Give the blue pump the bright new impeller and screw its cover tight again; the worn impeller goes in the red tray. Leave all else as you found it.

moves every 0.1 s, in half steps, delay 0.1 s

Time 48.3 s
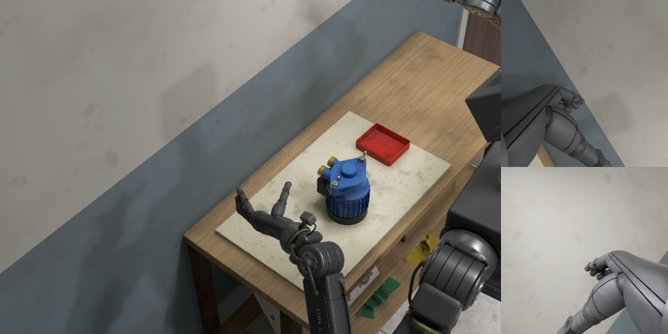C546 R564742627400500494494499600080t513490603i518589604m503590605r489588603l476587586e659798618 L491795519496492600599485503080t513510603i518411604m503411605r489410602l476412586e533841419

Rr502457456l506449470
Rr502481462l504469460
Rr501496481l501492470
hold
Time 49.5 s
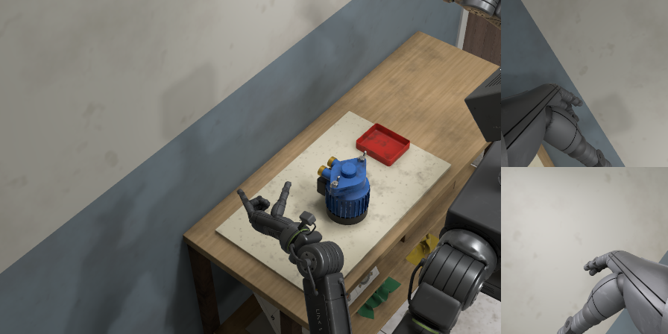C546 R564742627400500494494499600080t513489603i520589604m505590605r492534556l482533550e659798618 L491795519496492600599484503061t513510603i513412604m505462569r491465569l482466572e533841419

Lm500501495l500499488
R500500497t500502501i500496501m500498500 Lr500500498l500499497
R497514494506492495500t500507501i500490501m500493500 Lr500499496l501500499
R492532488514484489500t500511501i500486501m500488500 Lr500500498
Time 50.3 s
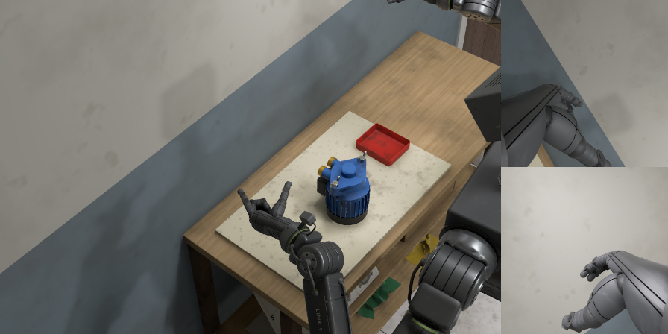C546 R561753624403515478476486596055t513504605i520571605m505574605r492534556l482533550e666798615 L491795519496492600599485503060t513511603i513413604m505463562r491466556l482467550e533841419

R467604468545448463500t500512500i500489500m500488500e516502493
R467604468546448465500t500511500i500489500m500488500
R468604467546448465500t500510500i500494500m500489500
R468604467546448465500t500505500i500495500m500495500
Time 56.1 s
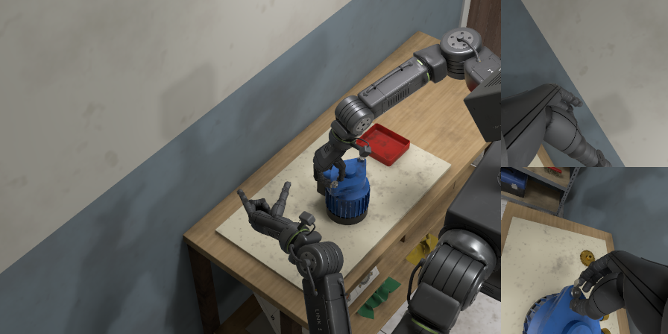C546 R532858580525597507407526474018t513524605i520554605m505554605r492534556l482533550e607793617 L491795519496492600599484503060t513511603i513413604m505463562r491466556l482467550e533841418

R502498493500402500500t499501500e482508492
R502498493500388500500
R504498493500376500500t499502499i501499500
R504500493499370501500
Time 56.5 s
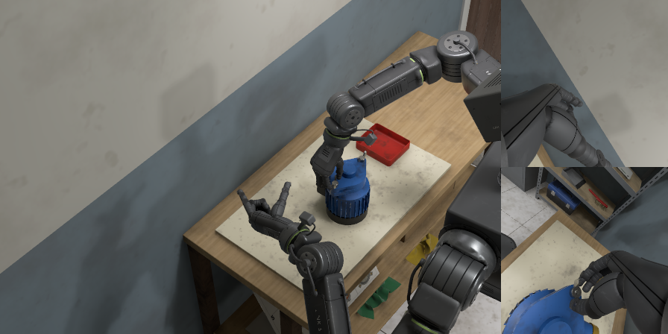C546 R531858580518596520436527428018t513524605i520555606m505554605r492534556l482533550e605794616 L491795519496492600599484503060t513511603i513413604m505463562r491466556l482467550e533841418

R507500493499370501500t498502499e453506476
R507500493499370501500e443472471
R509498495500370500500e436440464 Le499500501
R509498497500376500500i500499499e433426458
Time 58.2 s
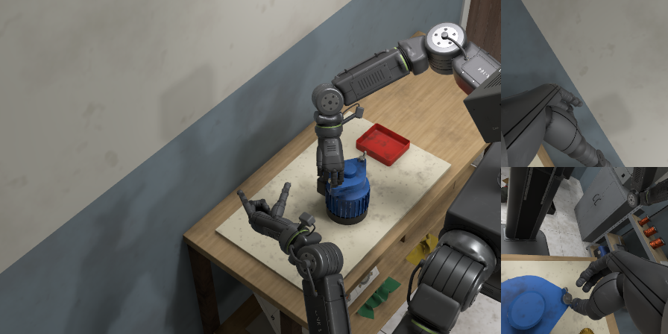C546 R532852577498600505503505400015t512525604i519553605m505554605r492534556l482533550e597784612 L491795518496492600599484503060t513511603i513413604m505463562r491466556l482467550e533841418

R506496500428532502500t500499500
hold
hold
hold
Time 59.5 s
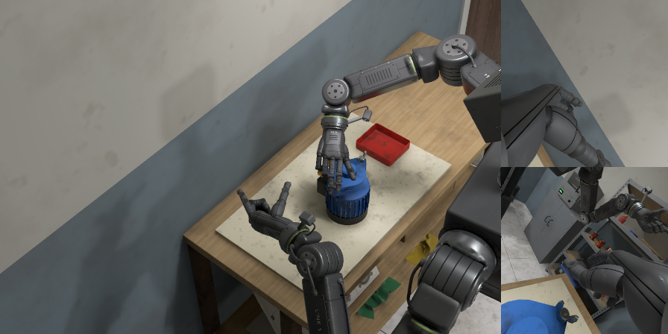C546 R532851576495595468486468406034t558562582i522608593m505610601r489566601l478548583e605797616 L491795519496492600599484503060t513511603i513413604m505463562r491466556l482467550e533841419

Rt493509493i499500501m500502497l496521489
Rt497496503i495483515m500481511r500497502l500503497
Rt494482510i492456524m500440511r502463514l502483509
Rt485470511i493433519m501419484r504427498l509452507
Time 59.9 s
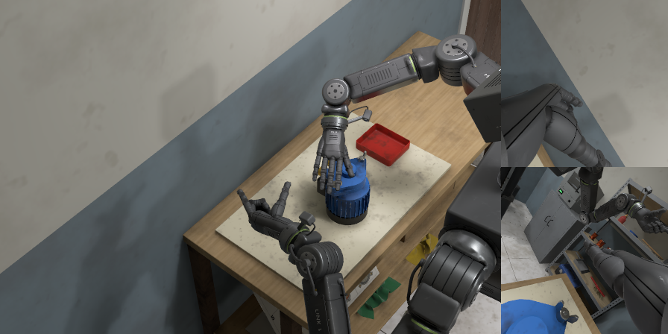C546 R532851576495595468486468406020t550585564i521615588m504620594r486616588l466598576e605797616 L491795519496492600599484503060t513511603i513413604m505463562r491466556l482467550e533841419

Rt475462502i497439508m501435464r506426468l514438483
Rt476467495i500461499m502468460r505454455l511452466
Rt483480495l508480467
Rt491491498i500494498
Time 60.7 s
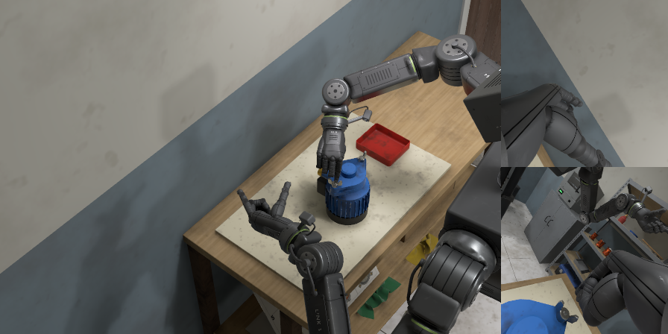C546 R532852576495595468486468406000t519538569i515540605m505536563r492534556l481533551e605797616 L491795519496492600599484503060t513511603i513413604m505463562r491466556l482467550e533841418

R501536499i500501501e490534493
R507530502e502532496
R517518509e510520502
R528508521500500500500
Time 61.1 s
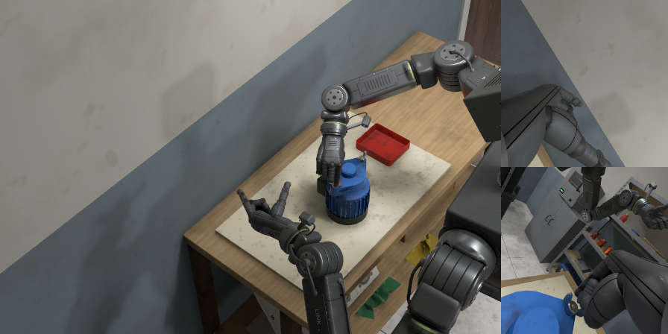C546 R532857576495595468486467406000t518537568i515539604m505536562r492534556l481532550e605801615 L491795519496492600599484503060t513511603i513413604m505463562r491466556l482467550e533841418

R534500531
R526498536
R507498543i499500500
R480498538i500498500
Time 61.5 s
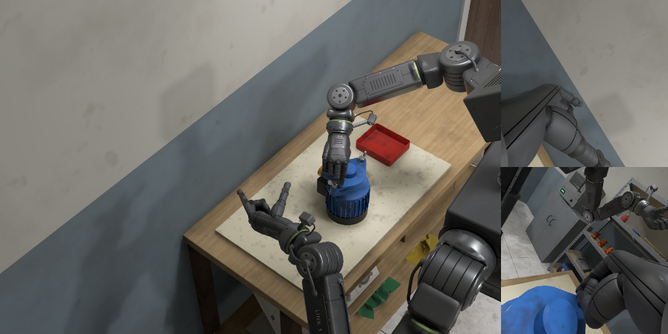C546 R536858580495595468486467406000t518537568i514544606m505536562r492534556l481532550e609802617 L491795518496492600599484503060t513511603i513413604m505463562r491466556l482467550e533841418

R460498524i500497499
R449498501i501495499
R448498480i501494498e448502474
R463498461i500497499e461498482
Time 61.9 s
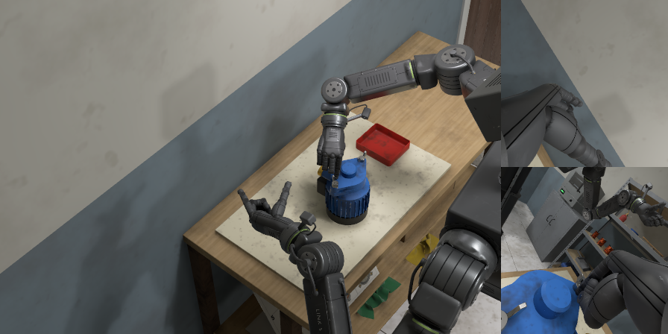C546 R532858585496594467486467407000t518537568i515540605m505536562r492534556l481532550e604804614 L491795519496492600599485503060t513511603i513413604m505463562r491466556l482467550e533841419

R485498449
R510498449i499502501
R534498460t499501500i499502501
R550498480i499502501
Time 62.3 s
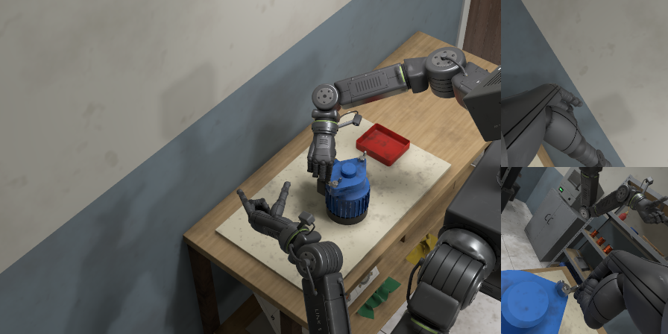C546 R527858578496595468486468406000t518536568i515535603m505536562r492534556l481532550e600803613 L491795519496492600599484503060t513511603i513413604m505463562r491466556l482467550e533841418

R558498503i499503501
R552498526i499503501
R537498542i499503501e528494512
R514498550
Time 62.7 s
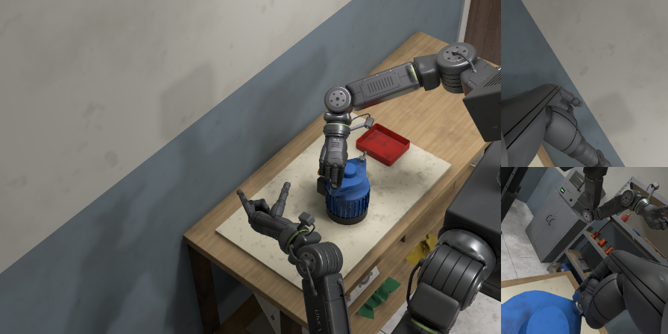C546 R535858577495595468486468406000t517537568i515540604m505536562r492534556l481532550e608803616 L491795518496492600599484503060t513511603i513413604m505463562r491466556l482467550e533841418

R487498548
R465498533
R450498511
R448498489i500496499
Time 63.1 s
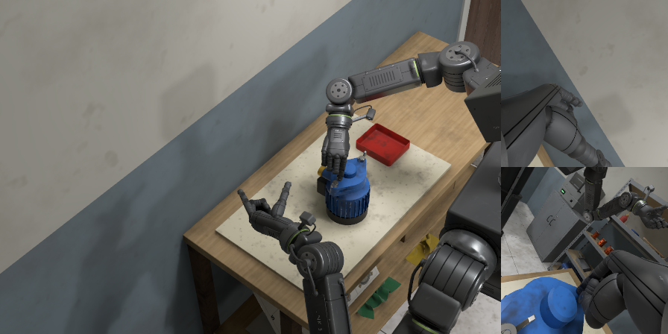C546 R535858584495594468486467407000t517537568i514544606m505536562r492534556l481532550e607803616 L491795519496492600599485503060t513511603i513413604m505463562r491466556l482467550e533841418

R456500468i500497499
R474498453e475498488
R499498446e497492500
R524496455
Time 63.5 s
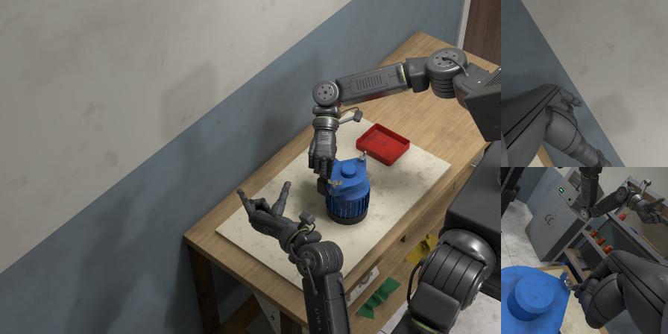C546 R527858581496595468486467406000t517537567i515537603m505536562r492534556l481532550e600804613 L491795519496492600599484503060t513511603i513413604m505463562r491466556l482467550e533841419

R545498472i499503501
R555498495i499504501
R556498516i499504501
R544498535
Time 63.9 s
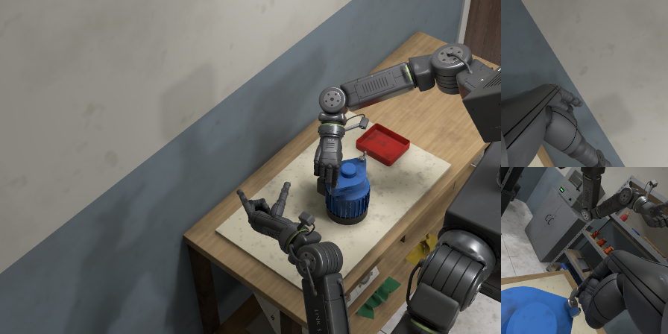C546 R532857576495595468486468406000t517537568i515539604m505536562r492534556l481532550e605802615 L491795518496492600599484503060t513511603i513413604m505463562r491466556l482467550e533841418

R524498549i499503501
R499500548
R475500540i500498500e468502486
R456500520e450502479
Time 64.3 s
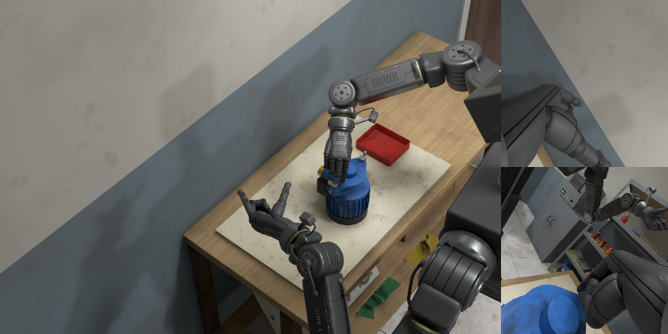C546 R537857582495595468486467406000t517537568i513548607m505536562r492534556l481532550e609802617 L491795518496492600599485503060t513511603i513413604m505463562r491466556l482467550e533841418

R446500498i500495499e443502474
R450500476i500495499e450504476
R463498458i500496499e464502482
R486496447i500497499e487500493
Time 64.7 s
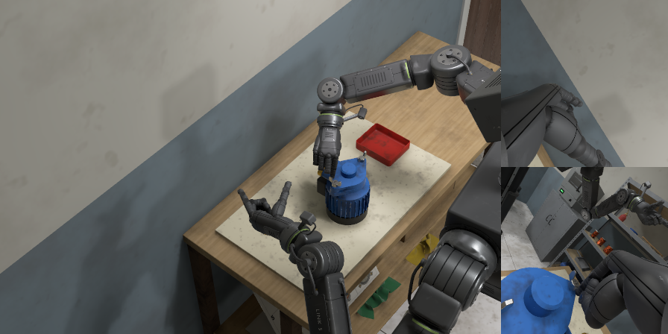C546 R529858584496594467486467407000t517537568i514541605m505536562r492534556l481532550e602803614 L491795519496492600599484503060t513511603i513413604m505463562r491466556l482467550e533841419

R513496449e514496506
R536498463e528498515
R553498483e542494521
R555498506
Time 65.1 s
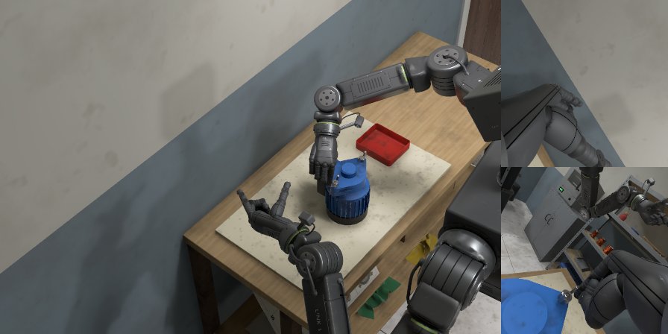C546 R529857576495595468486468406000t517537567i515536603m505536562r492534556l481532550e602802614 L491795519496492600599484503060t513511603i513413604m505463562r491466556l482467550e533841418

R552498528i500502500
R534498542i500501500
R511498550
R485500545
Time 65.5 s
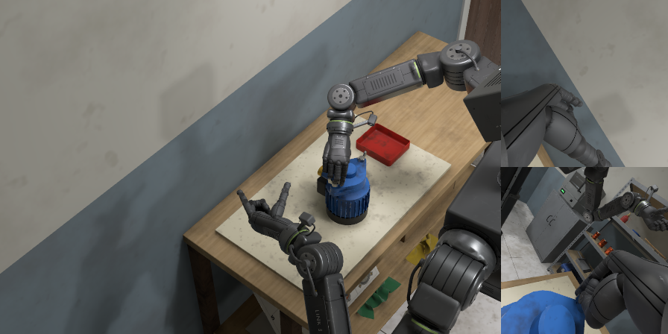C546 R536857579495595468486468406000t517537568i514540605m505536562r492534556l481532550e609802617 L491795518496492600599484503060t513511603i513413604m505463562r491466556l482467550e533841418

R461500531
R449500507i499500500
R447498484e446502474
R459498465i499502501e460498480
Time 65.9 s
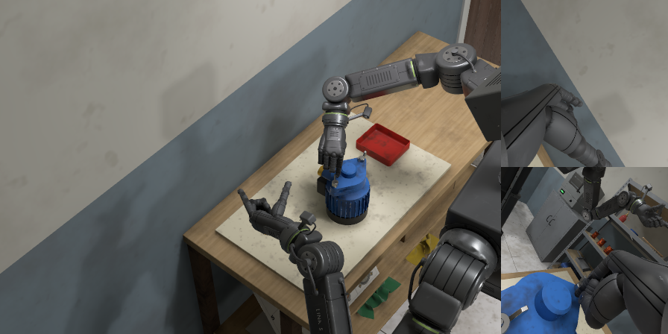C546 R532857585496594467486467407000t517537567i515538604m505536562r492534556l481532550e605803615 L491795519496492600599485503060t513511603i513413604m505463562r491466556l482467550e533841418

R480496453e478496491
R503498453e501494501
R521498464i499505502
R528498477i499506502
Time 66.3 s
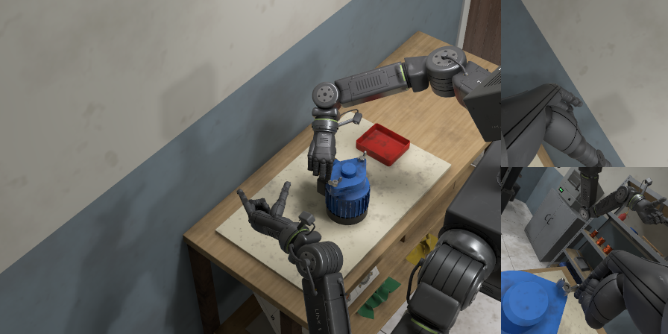C546 R527857579496595468486467406000t517537567i515536603m505536562r492534556l481532550e600802613 L491795519496492600599484503060t513511603i513413604m505463562r491466556l482467550e533841418

R527498491
R520498501i500501500
Ri500501500
Ri500501500
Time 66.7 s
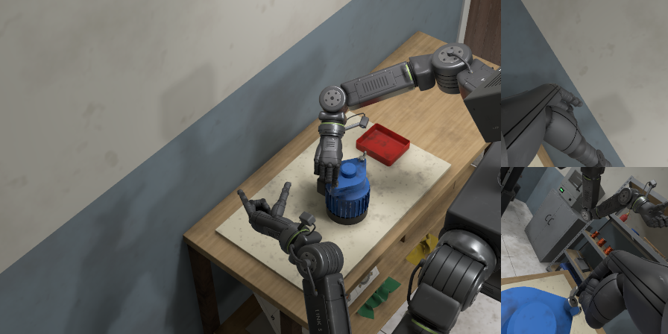C546 R531857576495595468486468406000t517537568i514540605m505536562r492534556l481532550e604802615 L491795518496492600599484503060t513511603i513413604m505463562r491466556l482467550e533841418

hold
Ri500501500
Ri500501500
R503496500i500501500
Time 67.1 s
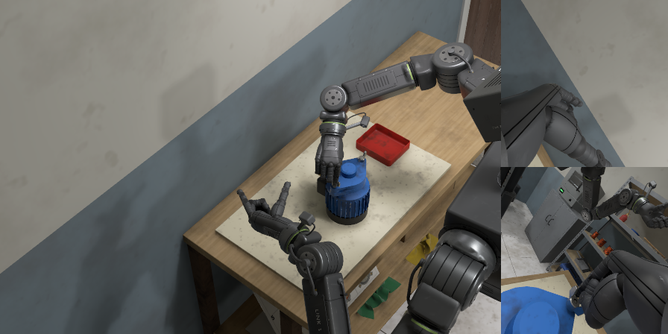C546 R531857576495595468486467406000t517537567i515539604m505536562r492534556l481532550e604802615 L491795519496492600599484503060t513511603i513413604m505463562r491466556l482467550e533841418

R503480500i500501500
R503464500506500500500
R505464506536500494500i500501500
R507474510565500491500e486412500 Le500500500
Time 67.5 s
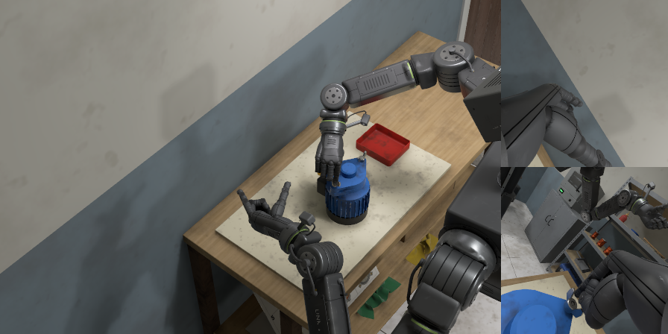C546 R531855577495595468486468406000t517537567i515538604m505536562r492534556l481532550e605801615 L491795519496492600599484503060t513511603i513413604m505463562r491466556l482467550e533841418

R507486510563500491500i500501500
R504492507540500496500i499503501
hold
Ri500501501
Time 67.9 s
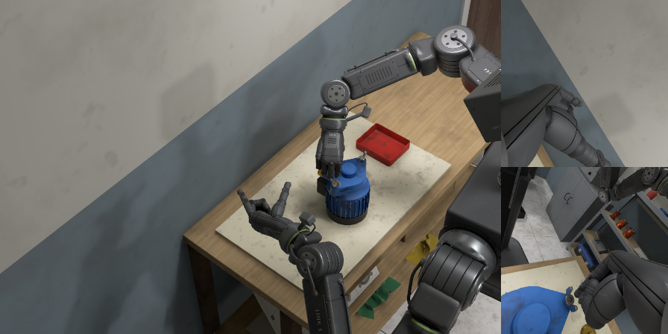C546 R532852579500600498485498401000t517537567i515538604m505536562r492534556l481532550e603789615 L491795518496492600599484503060t513511603i513413604m505463562r491466556l482467550e533841418

R503500500i500501500
Ri500501500
Rt500500502i499504502m500500501
Rt500498515i499515504m500501510
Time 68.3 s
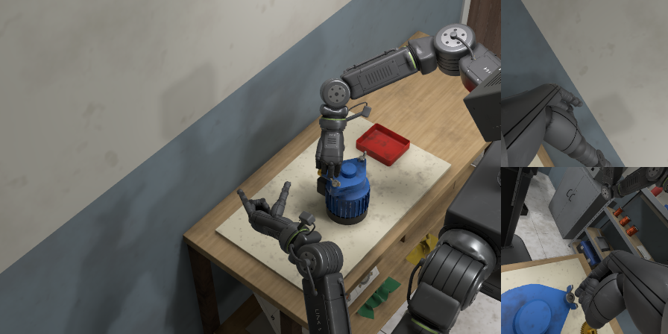C546 R532852579500600500485500401000t517537568i515539604m505536562r492534556l481532550e603788615 L491795519496492600599484503060t513511603i513413604m505463562r491466556l482467550e533841418

Rt498484532i500531504m499511529
Rt496464535i503536501m499537540l501500500
Rt496455522i504535497m500549532
Rt497466507i505524496m501542516
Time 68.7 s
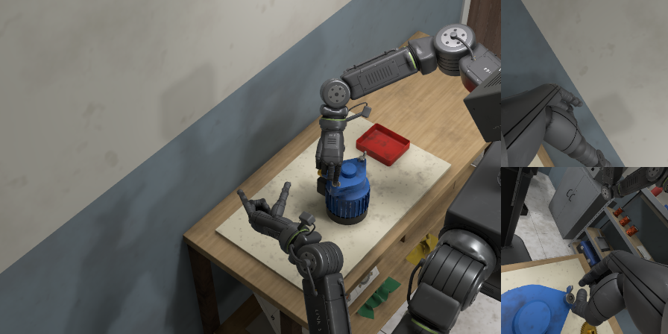C546 R532852579500600500485500401017t516525597i514566609m504545590r492534556l481532550e603788615 L491795519496492600599484503060t513511603i513413604m505463562r491466556l482467550e533841418

Rt499481498m501524502
hold
Ri501502499
R503498500500502500500t500502501i501498501m500499500
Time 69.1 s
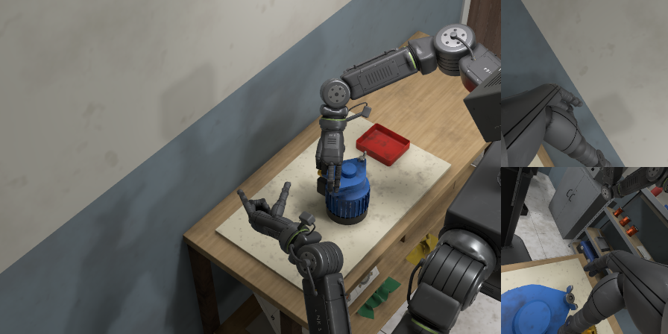C546 R532852579500600500485500401080t513490604i519588605m505588606r492534556l482532550e603788615 L491795519496492600599484503060t513511603i513413604m505463562r491466556l482467550e533841418

R503500500500508500500t500508501i501492501m500492500
R501500499500514500500t500511501i500489500m500488500
R501500499500520500500t500511501i500490500m500489500
R503498500500522500500i500491499m500488500
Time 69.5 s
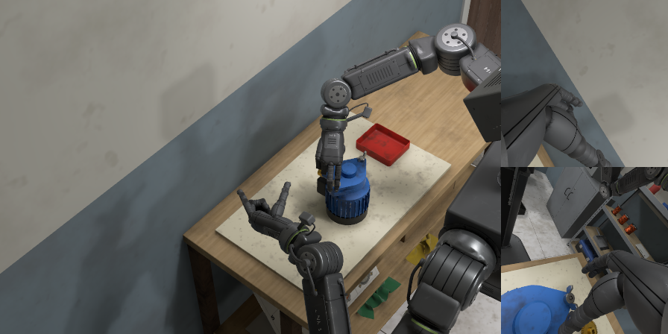C546 R532852579500600500482500402073t513495604i520580606m505582605r492534556l482532550e604788615 L491795519496492600599484503060t513511603i513413604m505463562r491466556l482467550e533841418

R504500499500530500500t500504499i500490500m500488500
R503500500500538500500t500504498i500489500m500488500
R501500499500544500500t500507499i500488500m500488500e524480508
R503500500500546500500t500511500i500488500m500488500
